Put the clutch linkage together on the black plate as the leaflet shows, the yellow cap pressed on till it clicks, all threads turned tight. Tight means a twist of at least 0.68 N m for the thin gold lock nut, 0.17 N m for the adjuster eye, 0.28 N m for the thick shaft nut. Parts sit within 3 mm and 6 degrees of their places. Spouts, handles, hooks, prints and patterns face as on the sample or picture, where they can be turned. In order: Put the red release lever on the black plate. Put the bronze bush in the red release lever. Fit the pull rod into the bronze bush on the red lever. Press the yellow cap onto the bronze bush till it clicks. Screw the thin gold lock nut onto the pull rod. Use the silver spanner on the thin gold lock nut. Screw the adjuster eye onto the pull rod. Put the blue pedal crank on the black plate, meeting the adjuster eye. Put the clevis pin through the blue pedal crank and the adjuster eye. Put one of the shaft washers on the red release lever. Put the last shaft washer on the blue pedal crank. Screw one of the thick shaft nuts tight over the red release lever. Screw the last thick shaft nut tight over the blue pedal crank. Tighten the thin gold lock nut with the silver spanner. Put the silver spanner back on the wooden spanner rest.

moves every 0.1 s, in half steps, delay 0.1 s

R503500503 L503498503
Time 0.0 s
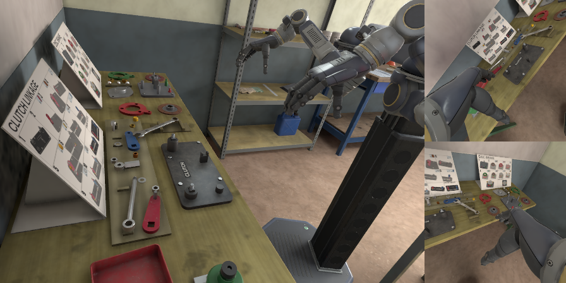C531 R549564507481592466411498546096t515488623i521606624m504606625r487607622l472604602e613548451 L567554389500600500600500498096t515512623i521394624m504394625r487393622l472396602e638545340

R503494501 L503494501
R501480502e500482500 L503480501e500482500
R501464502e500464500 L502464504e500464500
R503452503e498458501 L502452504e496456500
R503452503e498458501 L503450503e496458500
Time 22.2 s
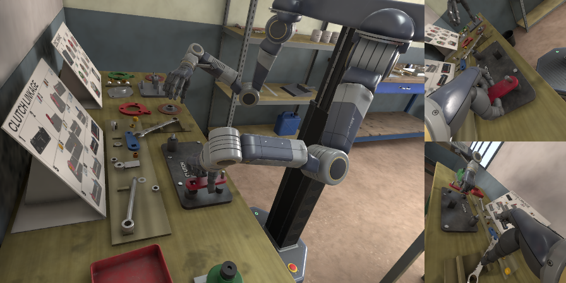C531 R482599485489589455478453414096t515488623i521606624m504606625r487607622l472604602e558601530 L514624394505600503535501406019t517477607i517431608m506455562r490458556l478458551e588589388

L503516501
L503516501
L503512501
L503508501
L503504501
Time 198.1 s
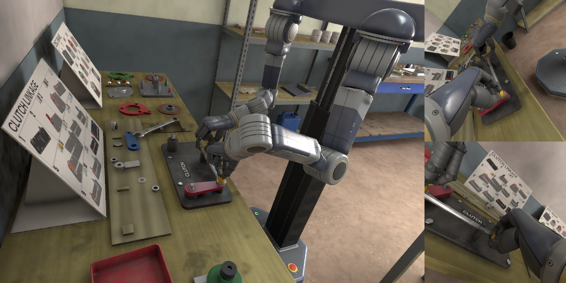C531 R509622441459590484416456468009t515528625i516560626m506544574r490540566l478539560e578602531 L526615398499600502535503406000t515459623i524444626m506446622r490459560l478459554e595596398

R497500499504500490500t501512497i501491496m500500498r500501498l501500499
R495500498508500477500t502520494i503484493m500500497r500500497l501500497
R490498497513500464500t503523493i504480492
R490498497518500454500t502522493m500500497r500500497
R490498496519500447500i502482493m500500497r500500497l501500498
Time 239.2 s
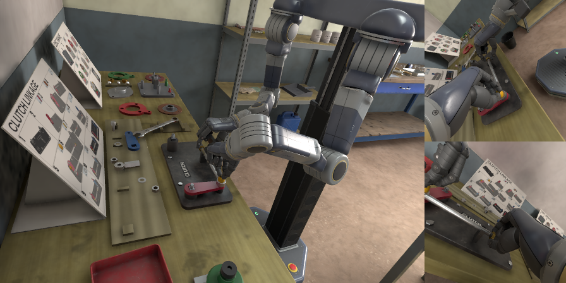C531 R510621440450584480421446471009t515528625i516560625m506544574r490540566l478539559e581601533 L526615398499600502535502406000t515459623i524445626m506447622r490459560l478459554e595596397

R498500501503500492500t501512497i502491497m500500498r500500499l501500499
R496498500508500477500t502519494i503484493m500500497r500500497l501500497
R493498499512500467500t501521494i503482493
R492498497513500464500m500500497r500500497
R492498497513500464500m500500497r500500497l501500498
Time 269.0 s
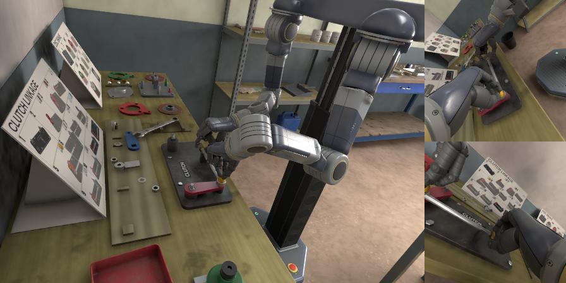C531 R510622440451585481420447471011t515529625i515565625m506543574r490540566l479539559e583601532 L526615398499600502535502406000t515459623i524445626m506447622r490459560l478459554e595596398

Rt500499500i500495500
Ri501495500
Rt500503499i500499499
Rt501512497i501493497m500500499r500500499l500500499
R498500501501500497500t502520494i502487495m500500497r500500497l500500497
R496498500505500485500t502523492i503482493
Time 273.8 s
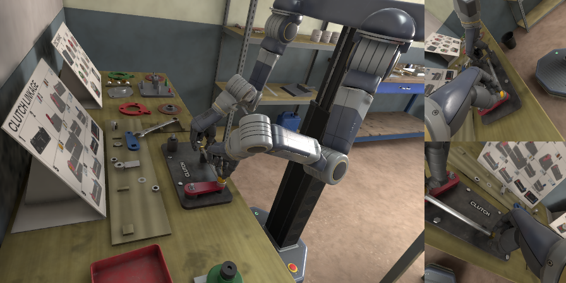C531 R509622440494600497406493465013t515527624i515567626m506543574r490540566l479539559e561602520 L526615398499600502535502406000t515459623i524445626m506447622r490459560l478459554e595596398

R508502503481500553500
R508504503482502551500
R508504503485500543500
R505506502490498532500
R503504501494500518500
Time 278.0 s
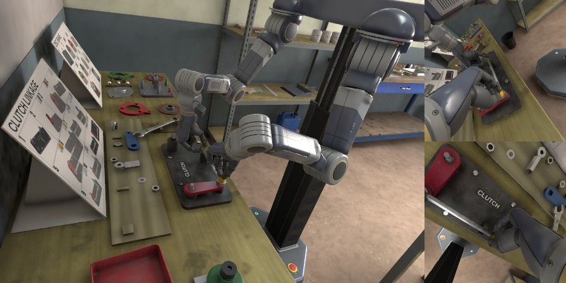C531 R508622439564573523431568474008t515529625i517559626m506545563r490543556l478541551e532587499 L526615398499600502535502406000t515459623i524445626m506447622r490459560l478459554e595596398

Rt500497500i500503500
Rt500496500i500503500
Ri499506500m500500502r500498504l500500503
Rt500500499i499505500m500499507r500499503l500499503
Ri499503500m500500506r500498507l501498506
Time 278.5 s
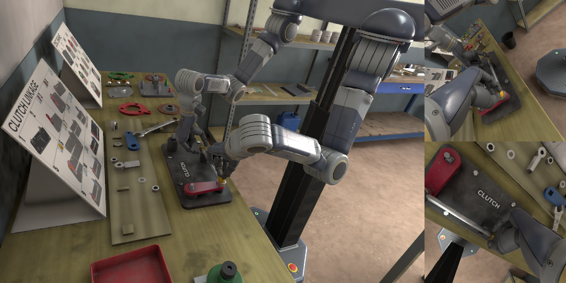C531 R508622439564573523432568474015t515525625i516565626m506545564r490542558l478541552e532587499 L526615398499600502535502406000t515459623i524445626m506447622r490459560l478459554e595596398

Rm500500504r500500504
Rt500501500m500500502r500500504l500500503
Rm500500502r500500502l500500502
R500500500501500502500m500500502r500500502l500500502
R503500501496500512500m500500502
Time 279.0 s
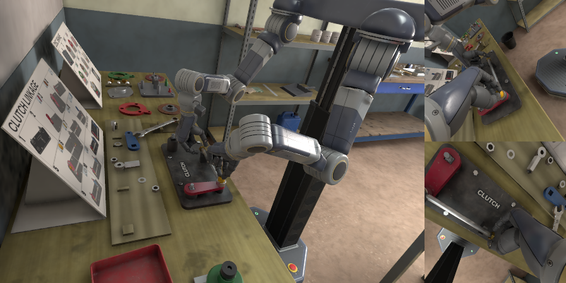C531 R508622439564574523431568474014t515527624i516567626m506544571r490541564l478539558e532587499 L526615398499600502535502406000t515459623i524445626m506447622r490459560l478459554e595596398

R504498500491500525500m500500502r500500502
R505496502485500538500m500500502r500499501e529530538
R508496503483500548500m500500502r500499501
R509496505482500551500
R510496504482500551500
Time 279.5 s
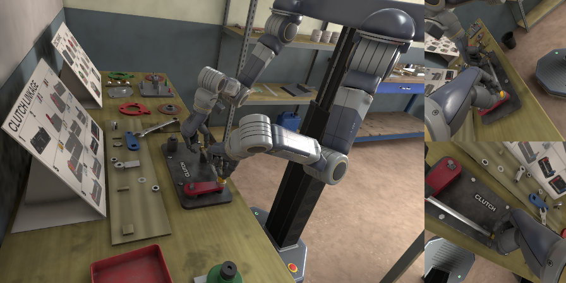C531 R508622440532594512412534467014t515526624i516567626m507544573r490540566l479539559e542595509 L526615398499600502535502406000t515459623i524445626m506447622r490459560l478459554e595596398

R510498503480500551500
R510500503480500551500
R510500504481500553500
R509502505481502553500t500501500
R508504503481502553500
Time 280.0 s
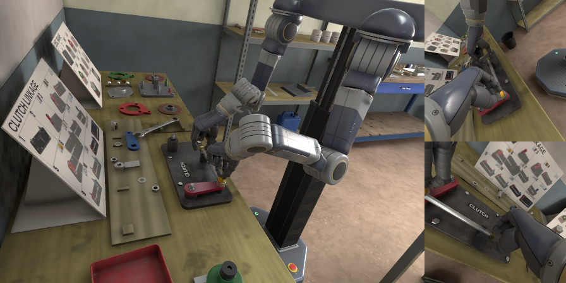C531 R509621440484598493408482466014t515526624i516567626m507544574r490540566l479539559e566602523 L526615398499600502535502406000t515459623i524445626m506447622r490459560l478459554e595596397

R508504503482500551500
R508504503485500543500
R505506502490500532500
R502504499494500518500
hold
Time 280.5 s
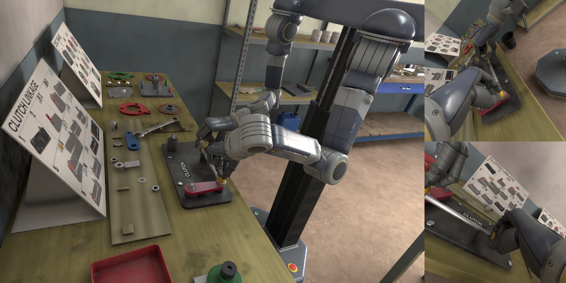C531 R510621440452586481420448470013t515527624i516567626m507544574r490540566l479539559e583601531 L526615398498600502535502406000t515459623i524445626m506447622r490459560l478459554e595596397

hold
hold
R500500500502500499500t500505500i500494500
R500500500501500497500
R499500498t500505500i500494500
Rt500499500i500494500
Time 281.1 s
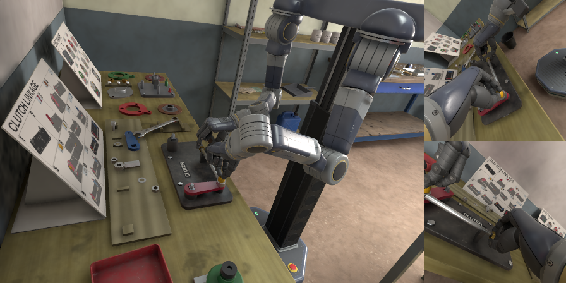C531 R510622440453586481419449470008t515529625i516561626m507544574r490540566l479539559e582601531 L526615398499600502535502406000t515459623i524445626m506447622r490459560l478459554e595596397

Ri500494500
Rt500504499i500497499
Rt501513497i501492497m500500499r500500499l500500499
R500502500501500497500t502521494i503486494m500500497r500500497l500500497
R497500499507500484500t503524492i504481492l501500497
R493498499510500472500t502522493m500500497r500500497
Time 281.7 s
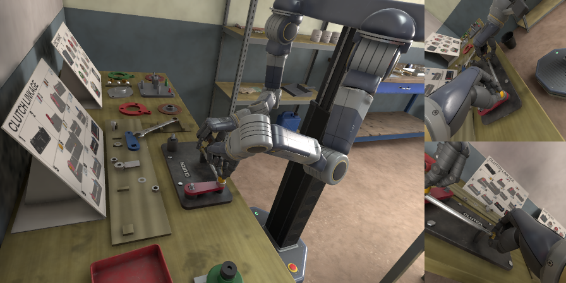C531 R510622440453587482419450470006t515530625i516559626m507544573r490540565l478539558e582601531 L526615398499600502535502406000t515459623i524445626m506447622r490459560l478459554e595596397

R492498497512500467500i502480492m500500497r500500497l501501498
R494498496513500464500m500500497l501501498
R494498496513498464500m500500497r500500497l500500498
R495498498513498464500t502523492i503482493m500500497r500500497l500500498
R495500498513500464500
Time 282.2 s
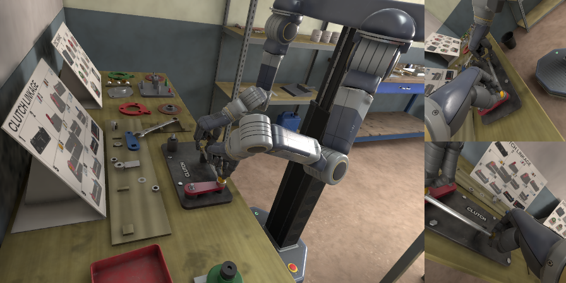C531 R509622440484598493408483465007t515529625i516557625m507544568r490540560l479540554e563602522 L526615398499600502535502406000t515459623i524445626m506447622r490459560l478459554e595596398

R494500496515500463500m500500497r500501497l500501498
R494500496515500462500
R493500499513500462500
R495500498512498465500m500501498r499501499l500501499
R495500498513500464500
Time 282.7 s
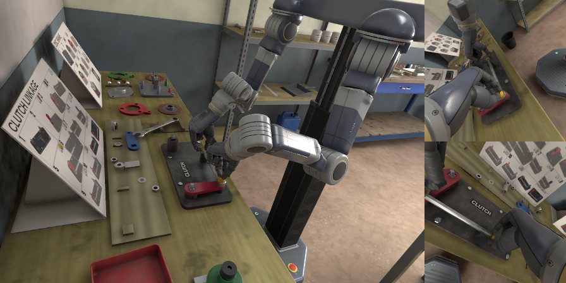C531 R509622439514599505407515465007t515529625i516557625m507544565r490541557l479541552e549599514 L526615398499600502535502406000t515459623i524445626m506447622r490459560l478459554e595596398

R493502499513500464500
R493502499513500464500r500502499
R495502498513500464500
R495502498512500465500
R495502498512500465500
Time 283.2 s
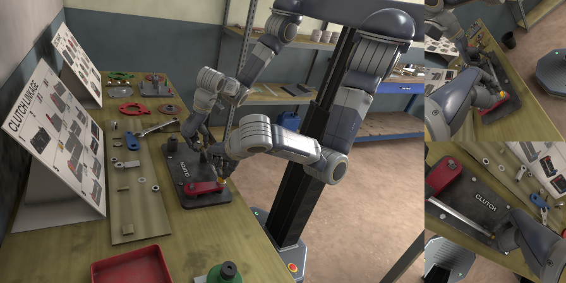C531 R508622439546587517418549469007t515529625i516558625m507545563r490543556l478542551e537592505 L526615398499600502535502406000t515459623i524445626m506447622r490459560l478459554e595596398

R495504498512500467500
R497502499507500480500
R500500500501500493500
hold
hold
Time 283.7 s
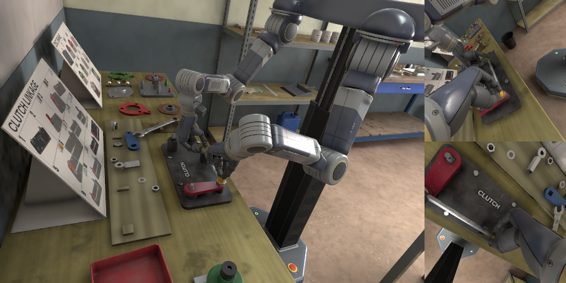C531 R508622439564574523431568474007t515529625i516558625m507545563r490543556l478542551e532587499 L526615398499600502535502406000t515459623i524445626m506447622r490459560l478459554e595596398

Rt501512497i501491497
Rt500499500i500499500
Rt500498500i500501500
Rt500498500i500503500
Rt500497500i499504500
Rt500496500i499506500m500500502r500499502l500499501
Rt500499500i499506500m500501504r500500504l500500503
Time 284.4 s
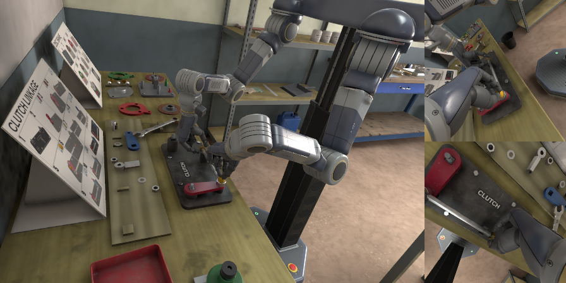C531 R508622439564574523431568474013t515526625i515562625m507545563r490543556l478542551e531587499 L526615398499600502535502406000t515459623i524445626m506447622r490459560l478459554e595596398

Rt500501499i500504500m500500505r500499504l501498505
Rm499498508r500497504l500499503
Rt500502499r500497504l501497504
Rt500501500m500499504r500500503
Rm500500502r500501504l501499503
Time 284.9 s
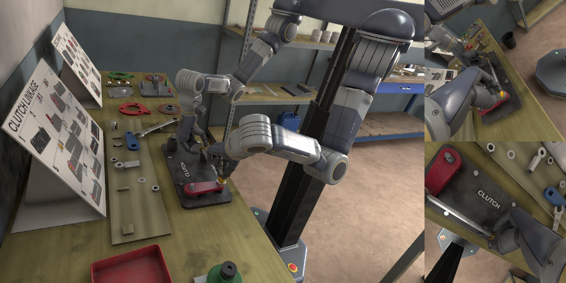C531 R508622439564574523431568474014t515527624i515567626m506543572r490540563l479538557e531587499 L526615398499600502535502406000t515459623i524445626m506447622r490459560l478459554e595596398

R500500500498500505500m500500502r500500502
R503498501494500518500r500500502
R505496502490500532500r500499501l500501501
R508496503485500543500
R508496503481500549500
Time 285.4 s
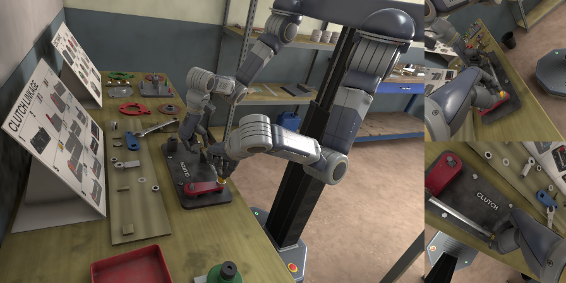C531 R508622439550585518421553470013t515527625i515567626m506543574r490540565l479539559e535590502 L526615398499600502535502406000t515459623i524445626m506447622r490459560l478459554e595596398

R510496503480500551500
R510496504481500553500
R510498504483500553500
R508500503482500551500
R508502503480502551500
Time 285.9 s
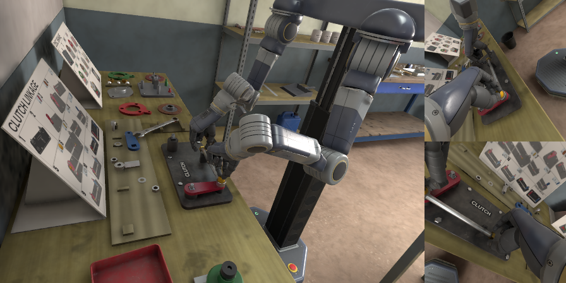C531 R509621439499600499406498465014t515527625i515567626m506543574r490540566l479539560e557601518 L526615398499600502535502406000t515459623i524445626m506447622r490459560l478459554e595596398

R509502505481502553500
R509502505481500553500
R508504503483500548500
R507506501487500538500
R504506500493500525500
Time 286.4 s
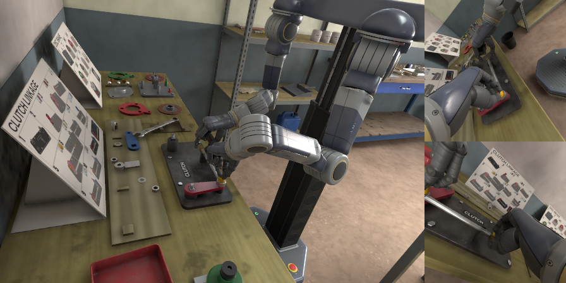C531 R510621440456588483417453469014t515527625i515567626m506543574r490540566l479539560e581601530 L526615398498600502535502406000t515459623i524445626m506447622r490459560l478459554e595596397

hold
R498502501499500503500
hold
hold
R498500501499502507500t500506500i500494500
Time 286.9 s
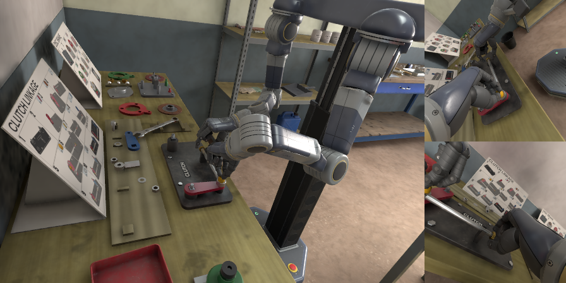C531 R510622440452586481420448470014t515527625i515567626m506543574r490540566l479539560e583601531 L526615398499600502535502406000t515459623i524445626m506447622r490459560l478459554e595596397

R501502502495500513500
R503502501496500510500t500501500i500494500
Ri500494500
Ri501494500
Ri501493500
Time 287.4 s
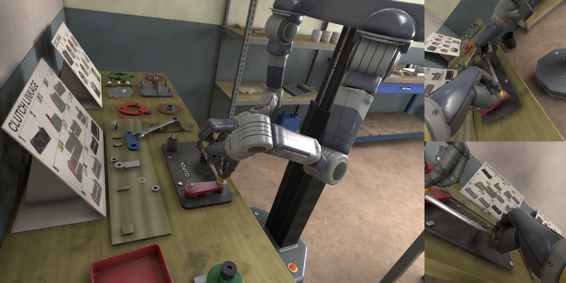C531 R510621440446582479423442472009t515528625i515560626m506543574r490540566l479539560e585601532 L526615398499600502535502406000t515459623i524445626m506447622r490459560l478459554e595596397

R500502500t500510498i501493498
R500502500501500497500t501518495i502486494m500500497r500500497l500500497
R497502499507500484500t502524493i503481491l501500497
R493498499510500472500t503521493i504480491m500500497r500500497
R493498499512500467500t502522493i504479492m500500497r500500497l501501498
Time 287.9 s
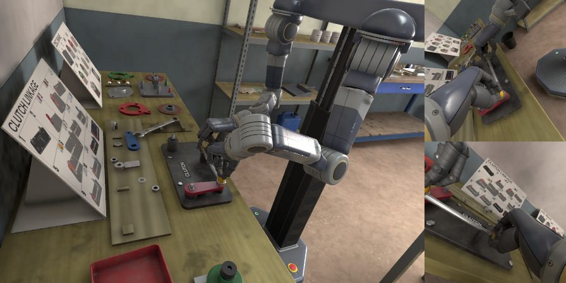C531 R509622440455588483418452470006t515530625i516558625m506543571r490540563l479539557e581601530 L526615398498600502535502406000t515459623i524445626m506447622r490459560l478459554e595596397

R493498499512500467500m500500497r500500497l500500498
R494498496512498467500m500500497l500500498
R496500495512498465500m500500497r500500497l500500498
R496500495512498465500
R496500495513498464500t501523492m500500497r500501497l500501498e422492469
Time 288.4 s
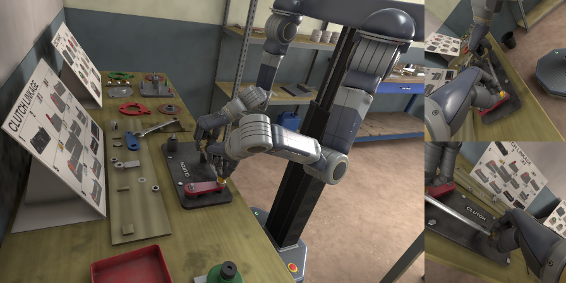C531 R509622440485599493408483466006t516529625i520557626m506543567r490540559l479540554e565602523 L526615398499600502535502406000t515459623i524445626m506447622r490459560l478459554e595596397

R496500495513498464500
R496500495513500464500t502523492m500500497l500501498
R496500495512500467500
R496500495512500467500m500501498r499501499l500501499
R496502495512498465500
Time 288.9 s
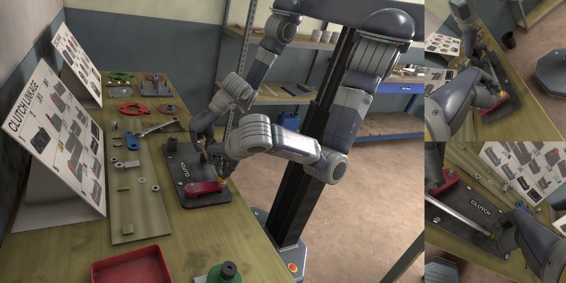C531 R508622440516599506408517466007t517529625i520557626m506544563r490541557l478541551e548598514 L526615398499600502535502406000t515459623i524445626m506447622r490459560l478459554e595596398

R496502495512498465500
R496502495513500464500t503523492m500501500r500502499
R496502495513500464500
R496502495512500465500
R496504495512500465500
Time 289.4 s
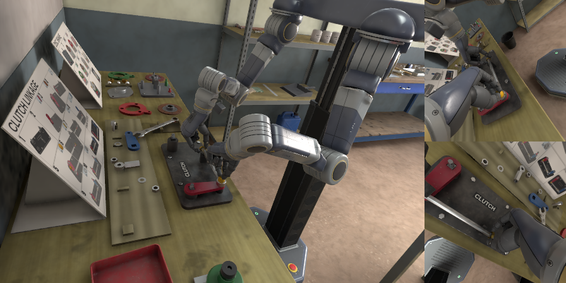C531 R508622440546587518419550469007t518529625i520557626m506545563r490543556l478542551e536591506 L526615398499600502535502406000t515459623i524445626m506447622r490459560l478459554e595596398

R496504495512500465500
R496504495510500468500
R498502496507500480500
hold
R501502497
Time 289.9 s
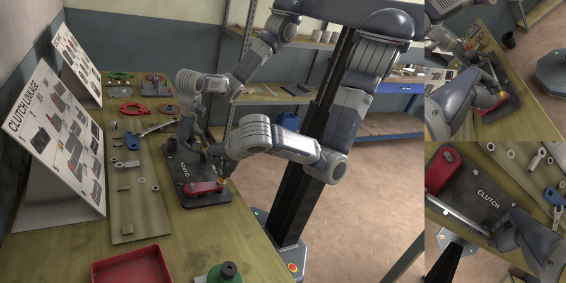C531 R508622440564573524432568473007t518529625i520557626m506545563r490543556l478542551e530586500 L526615398499600502535502406000t515459623i524445626m506447622r490459560l478459554e595596398

hold
Rt503518495i499483493
Rt501506498i499495498
Rt500499500i500501500
Rt500498500i501502500
Rt500497500i501503500
Rt500496500i501503500
Rt499497499i499507499m500499505r500498504l501498502
Rt499501499i497506499m500500506r500499504l500499503
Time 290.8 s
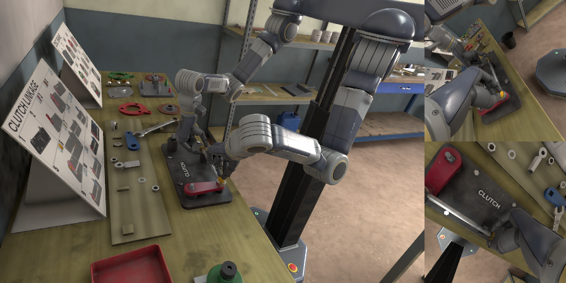C531 R508622439564573524432568473013t517526625i520562626m506545563r490543556l478542551e530586500 L526615398499600502535502406000t515459623i524445626m506447622r490459560l478459554e595596398

Rt498502500i496504500m500500506r500498507l501498506
Rt498502500i497501500m500500506
Ri498500500m500499505r500500504l500500503
Rm500499504r500500502l500500502
Rr500500502l500500502
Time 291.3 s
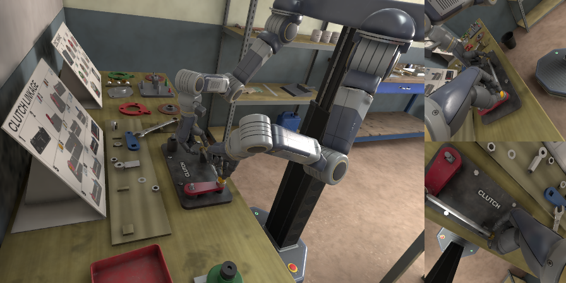C531 R508622439564573524432568474014t515526624i516567626m506544572r490541563l479539557e530586500 L526615398499600502535502406000t515459623i524445626m506447622r490459560l478459554e595596398

Ri499499500m500500501
R500500500499500503500r500500502
R503498501496500512500
R503496503491500525500
R505496502485500538500
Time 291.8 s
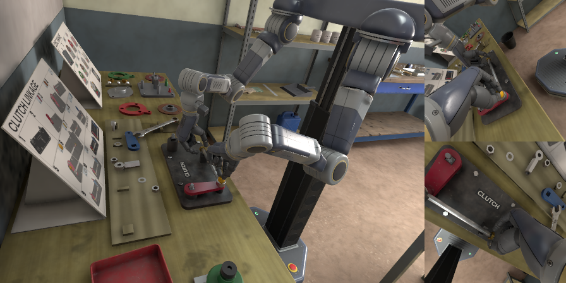C531 R508622439559578522427563472014t515527624i515567626m506544574r490541566l478539559e531587501 L526615398499600502535502406000t515459623i524445626m506447622r490459560l478459554e595596398

R508496503482502546500r500499500
R510496503482502551500e550538549
R510496503481500553500
R510498503480500551500
R510500504482500551500t500501500
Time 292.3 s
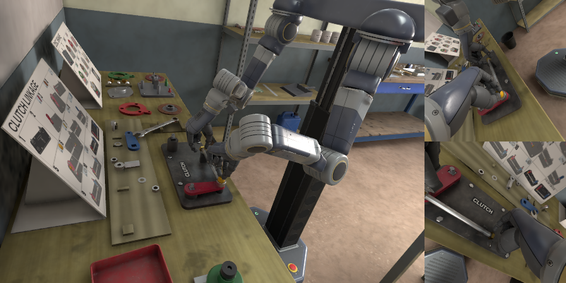C531 R509622439513599504407514465014t515526624i515567626m506544574r490540566l479539559e548599515 L526615398499600502535502406000t515459623i524445626m506447622r490459560l478459554e595596397

R510502504483500553500
R509502505481500553500
R509502505481500553500
R508504503482502551500
R507504501485500543500
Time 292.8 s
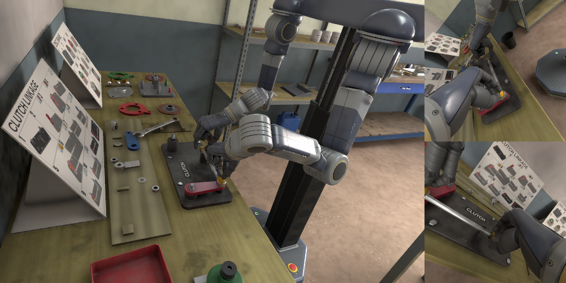C531 R509621440469594488411467467013t515527624i515567626m506544574r490540566l479539559e571603526 L526615398499600502535502406000t515459623i524445626m506447622r490459560l478459554e595596397

R505506502490500532500
R503506501494500518500
R500504500
hold
hold
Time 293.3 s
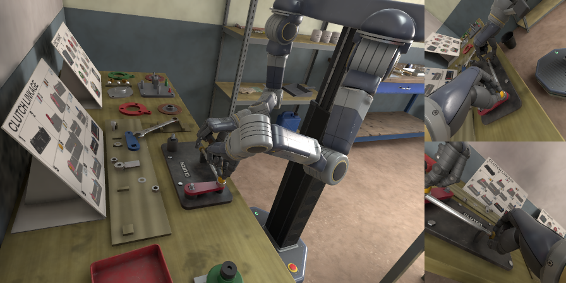C531 R510622440452586481420448470013t515527624i515567626m506544574r490540566l479539559e584601531 L526615398499600502535502406000t515459623i524445626m506447622r490459560l478459554e595596397

R498502501499500503500t500505500i500494500
R498502501500500504500
R500502500499500503500t500501500i501494500
R500500500t500499500i501494500
Ri501494500
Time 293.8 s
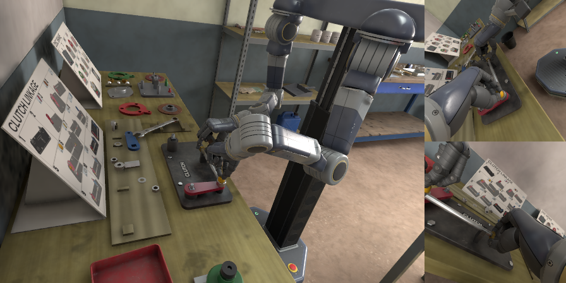C531 R510622440450584480421446471009t515528625i516561626m506544574r490540566l479539559e585601531 L526615398499600502535502406000t515459623i524445626m506447622r490459560l478459554e595596397

Rt500505499i500496499
Rt501514496i501490496m500500498r500501498l500500499
R498502501501500497500t502521494i503484493m500500497r500500497l501500497
R496500500507500484500t502522493i503481492
R493496499510500472500m500500497r500500497
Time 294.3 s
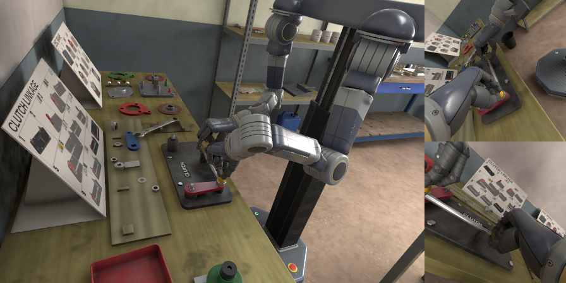C531 R510622440452586481420448470006t515531624i516559626m506544572r490540564l479539557e585601531 L526615398499600502535502406000t515459623i524445626m506447622r490459560l478459554e595596397

R492496497512500465500m500500497r500500497l501500498
R492498497513500464500t502521493m500500497l500500498
R492498497515500463500m500500497r500500497l500500498
R495498498515500462500m500500497l500500498
R495498498513498462500
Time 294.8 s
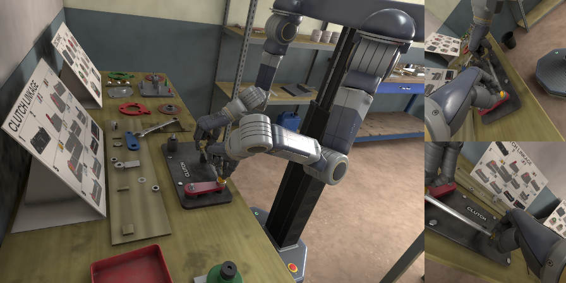C531 R509622440485599494407484466007t515529625i516557625m506544567r490540560l479540554e563602523 L526615398499600502535502406000t515459623i524445626m506447622r490459560l478459554e595596397

R494500496513498462500i503483493m500500497r500501497l500501498
R494500496513500462500
R494500496513500464500
R495500498515500463500m500501498r499501499l500501499
R495500498515500462500
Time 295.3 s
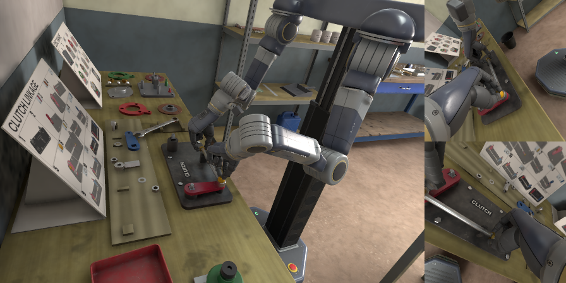C531 R508622439519598507408520466007t515529625i516557625m507544564r490541557l479541552e545597513 L526615398499600502535502406000t515459623i524445626m506447622r490459560l478459554e595596397

R492502497513500462500
R494502496513500462500r500502499l500501499
R495502498513500462500
R495502498513500464500
R495504498513500464500
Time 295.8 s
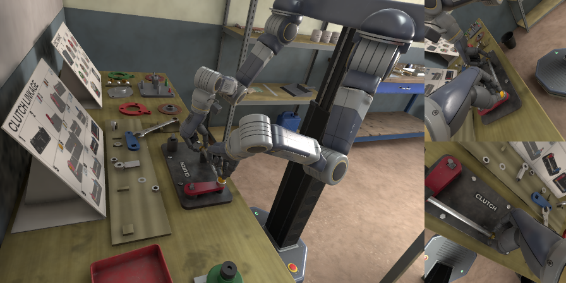C531 R508622439551584519421554471007t515529625i516557625m507545563r490543556l478542551e534590504 L526615398499600502535502406000t515459623i524445626m506447622r490459560l478459554e595596397

R495504498512500465500
R497500499506500478500
hold
hold
hold
Rt501517495i502487496
